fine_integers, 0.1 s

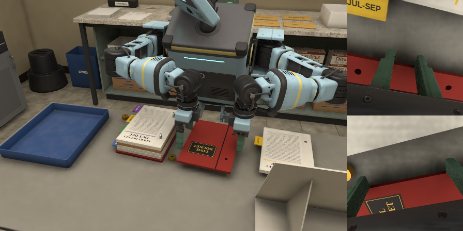R 503 18 39, -1 -3 -100, -100 1 1, 110. L 495 209 38, 0 3 -100, 100 -1 0, 29. Base. Camera 1283 238 632, -80 -27 -53, -32 95 -1
50288,1751,3908,21892,-22144,307,11000,49527,20888,3775,-22199,-22015,-334,2932,0,0,0

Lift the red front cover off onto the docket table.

50153,2514,3908,21991,-22376,41,11000,49451,20216,3698,-22350,-22106,-51,2924,-21,16,3
